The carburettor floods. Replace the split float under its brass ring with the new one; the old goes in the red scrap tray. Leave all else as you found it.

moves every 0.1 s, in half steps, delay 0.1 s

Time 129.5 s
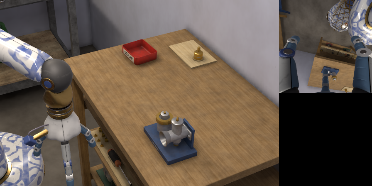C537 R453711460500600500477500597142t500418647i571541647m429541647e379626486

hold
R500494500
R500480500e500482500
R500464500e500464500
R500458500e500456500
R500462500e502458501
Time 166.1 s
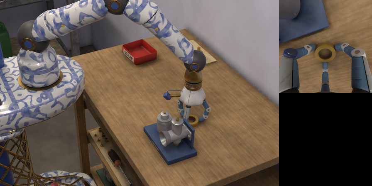C537 R544772573500600501540499592058t500463646i531518646m468518646e482659581

R493444496t500506500i496499500m504498500
R488430492t500504500i496498500m499501500
R481422485t500503500
R471418479500500500500t500501500i499499500m502499500
R459416471t500508498i491494497m513493497
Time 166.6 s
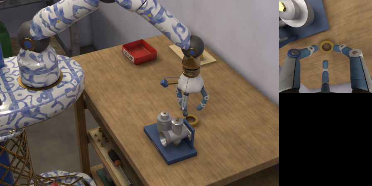C537 R540755570501600501540499592050t500469646i527516646m469518646e473646580

R449418464t500501500i499499500m503499500e443440499
R442426457499500502500i500500501m501500500
R437444454i503502502m498501501
R441466455m500500501
R455492466
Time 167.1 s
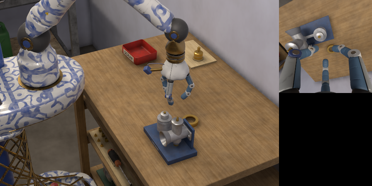C537 R524738559501600500540499592044t500470646i526515647m474515646e457632579

R471514479
R483528486499500502500
R491530492
R497518498
hold
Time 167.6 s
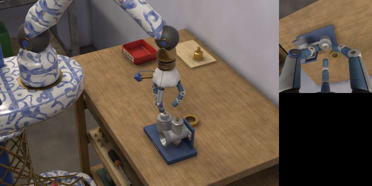C537 R519743556500600500540500592044t500470646i526515647m474515647e457632577

hold
hold
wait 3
R501516498
R501530498
R501536498
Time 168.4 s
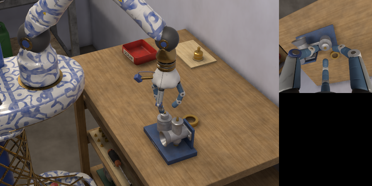C537 R520745555500600500540500592044t500470646i526515647m474515647e458634576

R500532500t500502500i497499500m502499500
R498528499t500507500i493496500m507496500
R498524499t500511500i490494500m510494500
R500512500t500501500i497498499m503498499
Rt500507498i490494496m510494496
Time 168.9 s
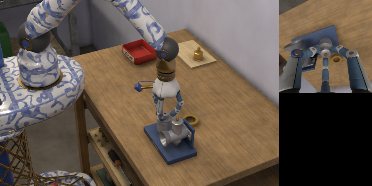C537 R519753555500600500540500592028t500478646i519511647m481511647e462637575

Rt500503500i497498500m503498500
R500500500t500504499i495497498m505497498
Rt500508496i488493494m512494494
Rt500514493i481489488m519489489
hold
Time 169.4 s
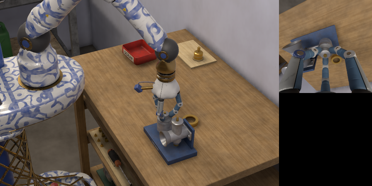C537 R520753555500600500540500592022t500480645i516509646m484509645e462637575

Rm517490490
R500496500i482491490
R500484500
R500470500
R500464500
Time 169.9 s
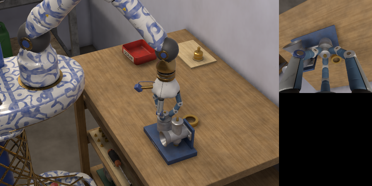C537 R520751555500600500540500592021t500480645i516509645m484509645e460635576

R500468500
R500482500
R500492500
hold
hold
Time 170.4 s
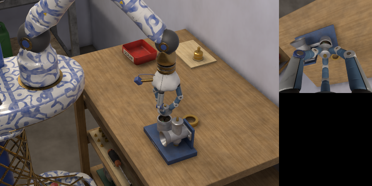C537 R520745555500600500540500592021t500480645i516509645m484509645e458633576

R497484508
R495470516
R489476524
R487494535
R480516553
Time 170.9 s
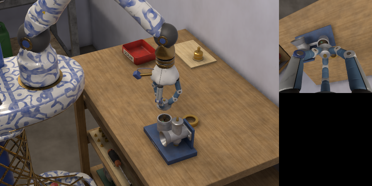C537 R518741560500600500540500592021t500480645i516509645m484509645e455630579

R473536571499500502500
R472550572
R476558566i483490490m518492490
R478568560500500500500
R480574553
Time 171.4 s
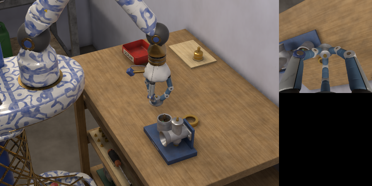C537 R511756578500600499540501592021t500480645i516509645m484509645e458632586

R485572538
R490566522
R495550511
R499532502
R500516500
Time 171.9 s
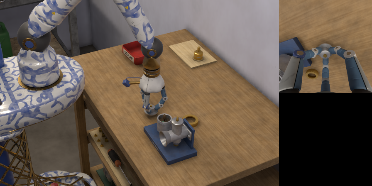C537 R509770585500600499540501592021t500480645i516509645m484509645e467639588

R500504500498500499500t500510496i486493493m513493493
R500500500t500503499i495498498m505497498
Rt500499500i501500500m499500500
Rt500499500i501500500m499501500
Rt500498500i501501500m499501500
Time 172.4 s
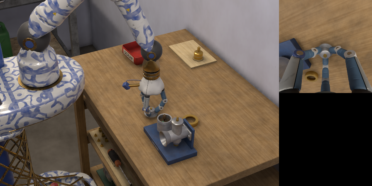C537 R509772584500600498540502592025t500478646i518509646m483510645e467639589

Rt500498500i502501500m498501500
Rt500495500i505503500m495503500
Ri506504501m495503501
hold
Rt500498501i504503501m497501501
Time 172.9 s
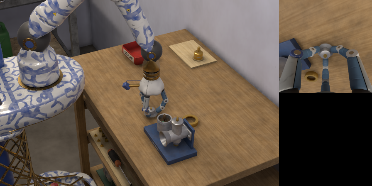C537 R509772584500600498540502592036t500473646i522512646m478513646e467639589

R500498500t500500501i501501501m500500501
R500480500t500504501i497499501m504498501
R500458500t500505500m504498500
R502444489t500506500i496498500m505497500
R508440477t500502499i498499499m503498499
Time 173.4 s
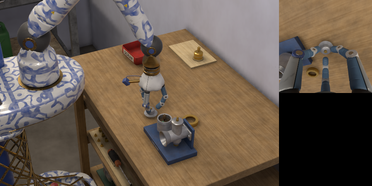C537 R509764584500600498539502592030t500478647i520512647m481511647e462635588

R517438456502502501500t500506497i492495496m509495496
R523436439t500501500i499499500m501499500
R527438429t500505499i494496498m507496497
R528444428t500510497i489493495m512493494
R529454426t500499501i501501501m497502501
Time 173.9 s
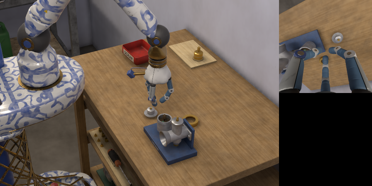C537 R516746566500600499540501592006t500487644i510506643m492505642e456631582

R527466429502500501500t500495502i505503503
R520486447
R513504465
R507508486
R502504497
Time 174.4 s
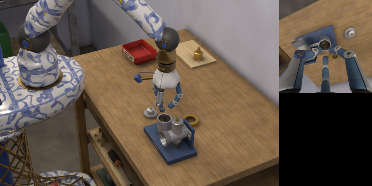C537 R520744555499600500540500592023t500480646i517510646m483510646e458633576

hold
hold
R500500500
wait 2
R500516500
R500530500
R500534500
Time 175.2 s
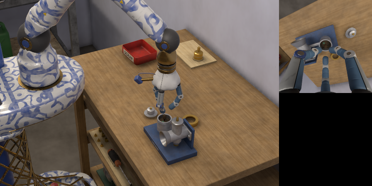C537 R519748555499600500540500592024t500480647i517510647m483510646e459635576

R500530500t500503500i498499500m502499500
R500526500t500505500i496498500m506496500
R500522500t500505500m504498500
R500514500t500505500i496498500m504498500
Rt500505500i496497500m504498500
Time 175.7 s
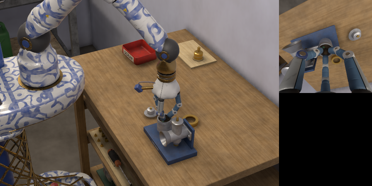C537 R519754555499600500540500592015t500485647i514508647m487508646e462637574

R500500500t500502500i498499500m502499500
Rt500503498i495497497m505497497
Rt500507496i490494494m509494494
Rt500510494i487492492m513493492
Ri488493493
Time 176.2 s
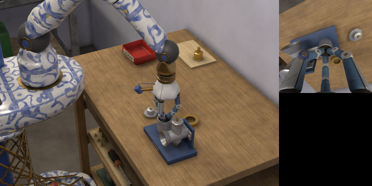C537 R519754555500600500540500592008t500488646i511506646m490506645e462637574

hold
R500496500t500509496m511493493
R500486500
R500472500
R500458500
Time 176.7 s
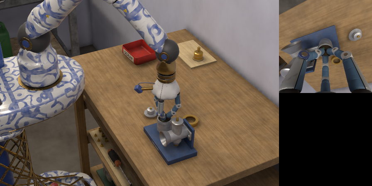C537 R520751555500600500540500592008t500489646i511506646m490506645e461636575

R500450500
R500456500
R500468500
R500484500
hold
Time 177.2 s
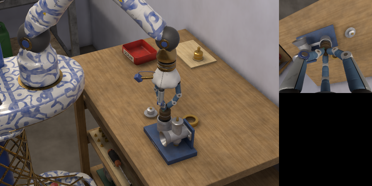C537 R520742555500600500540500592008t500489646i511506646m490506645e456632577

hold
R494498527
R489496557
R483496585
R482500601
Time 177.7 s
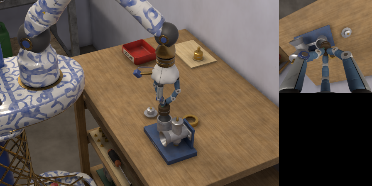C537 R518741563500600500540500592008t500489646i511506646m490506645e454630581

R480504608
R480504608
R481504607
R481504607
R480506608
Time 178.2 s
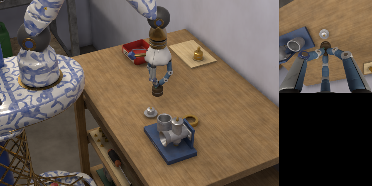C537 R513742593500600499540501592007t500489646i511506646m490506645e451627593

R480506608
R481506607
R481506607
R481506607
R481506607
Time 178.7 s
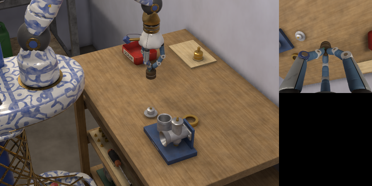C537 R508744622500600499540501592007t500489646i511506646m490506645e451627604

R481508607
R481508607
R481506607
R480506608
R478508607i489492493m511494494
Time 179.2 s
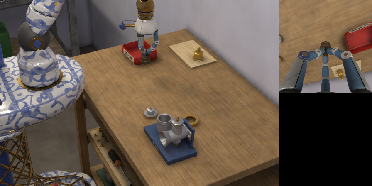C537 R502746654500600499540501591007t500489646i511506646m490506645e453631617

R479510606
R481510607
R481508602503500499500
R484508583
R489508557
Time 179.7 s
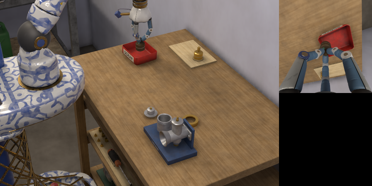C537 R498749682500600499540501592008t500489646i511506646m490506645e454639632

R494504527
R499500509
hold
hold
hold
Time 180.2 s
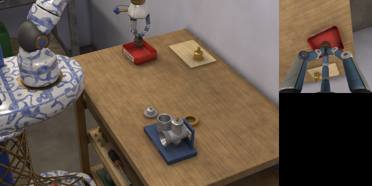C537 R497749685500600500540500592008t500489646i511506646m490506645e455641634

hold
hold
R503522502
R507542504
R507548504
R505542503
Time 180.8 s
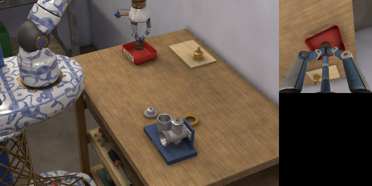C537 R498757686500600500540500592008t500489646i511506646m490506645e457644636

R504534501
R502526501
R500516500
Rt500507496i491495495m508495496
Rt500502499i497498499m503498499
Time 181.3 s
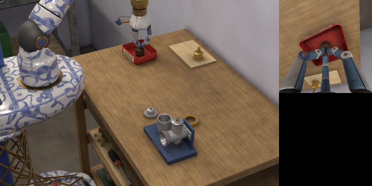C537 R499763686500600500540500592008t500489646i511506646m490506646e459648638

Rt500499500i501500500m499500500
Rt500499500i501500500m499501500
Rt500498500i502501500m499501500
Rt500498500i502501500m498501500
Rt500495500i504502500m496502500
Rt500495500i504502500m496502500
Ri503502500m497502500
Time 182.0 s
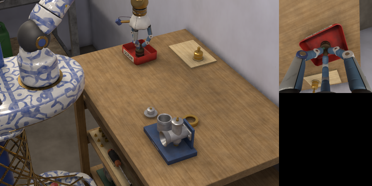C537 R499763686500600500540500592020t500482646i516509646m485509646e459648638

R500492500t500497500i503502500m497502500
R501474498
R508462498
R524464496499500497500
R547472495501500496500
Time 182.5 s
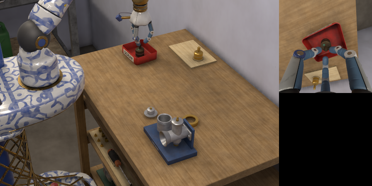C537 R501756686501600500540500592025t500479646i518510646m482510646e458645636

R570476491503500495500
R587480487503500495500
R595486486503500495500
R597492487504500493500
R598494485505500492500
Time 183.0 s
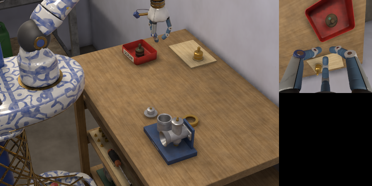C537 R524751683505600503540495591025t500479646i518510646m482510646e467652633

R597494487504500491500
R597496487504500491500
R597498487505500492500
R594500487504500493500
R584500488504500493500
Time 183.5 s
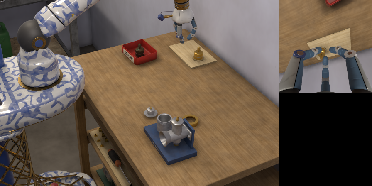C537 R553751679512599507539489591025t500479646i518510646m482510646e478667632

R565500492503500492500
R544500495
R520500499
hold
hold
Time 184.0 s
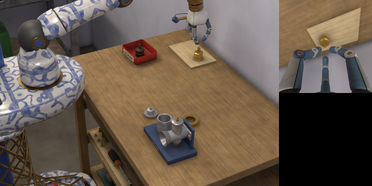C537 R561751677515599507539487591025t500479646i518510646m482510646e482678632

hold
hold
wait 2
R503516499501500498500
R504532501
R504536501503500499500
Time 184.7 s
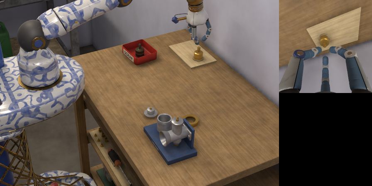C537 R561754678516598508539487591025t500479646i518510646m482510646e482679632

R504532501t500502500i498499500m501499500
R503528499501500498500t500507500i493497500m506497500
R500524500t500502500i499500500m501500500
R500514500t500504499i494497498m506497498
R500504500t500503500i497498500m503498500
